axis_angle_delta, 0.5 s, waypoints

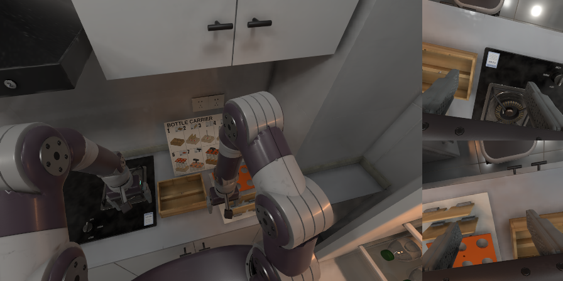R 316 -154 981, 0 0 -100, 0 100 0, 94. L 383 157 1056, 0 0 -100, 0 100 0, 94. Base. Head -16 47. Camera 21 -26 1692, 66 -18 -73, -27 -96 0

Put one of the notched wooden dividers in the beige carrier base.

right position: -0.1 0.2 0.1; rotation: -0.71 -0.70 -0.06 0.1
left position: -0.1 0.2 0.0; rotation: -0.96 -0.29 0.04 0.2
base: 0.1 -1.6 0.0
